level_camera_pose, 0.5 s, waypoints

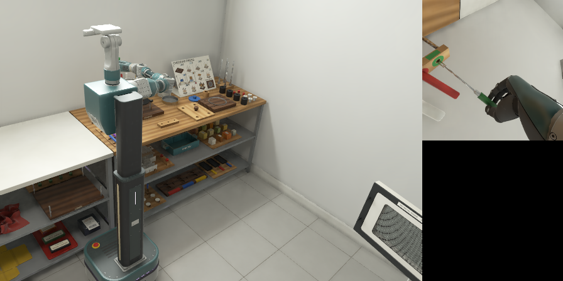R -556 892 2378, -47 5 88, -88 1 -47, 11, tips 16 34 125, 21 61 125, 3 60 126, -12 57 122, -27 57 110. Base. Camera 2037, 6 52 85, 99 -11 0
R361723845453505588412501453011t500500500i500500500m500500500r500500500l500500500 B500500500

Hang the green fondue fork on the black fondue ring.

R358742842454505589412508454000t498507498i500495499r500498499
